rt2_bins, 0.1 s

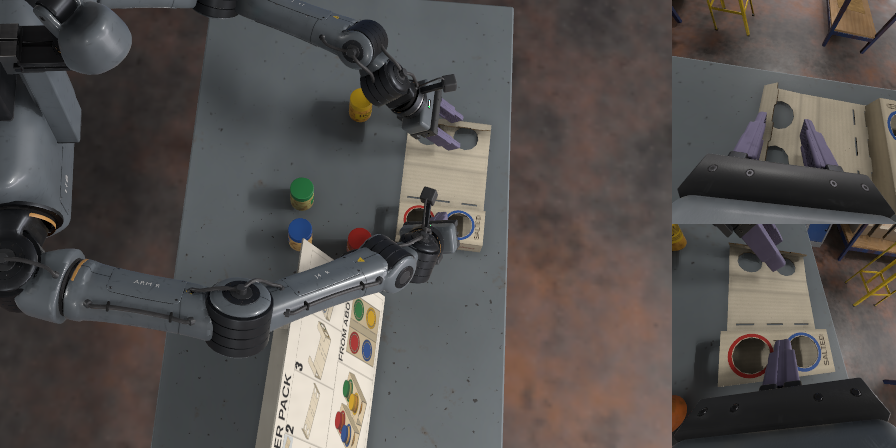R 728 -64 53, 34 58 -74, 93 -12 34, 0. L 764 123 41, 67 -13 -73, -18 -98 1, 48. Base. Camera 460 -774 1965, 4 35 -94, 100 -4 2

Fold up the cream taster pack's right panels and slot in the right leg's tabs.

0 128 128 128 128 128 128 255 127 126 126 125 127 128 124 128 128 128
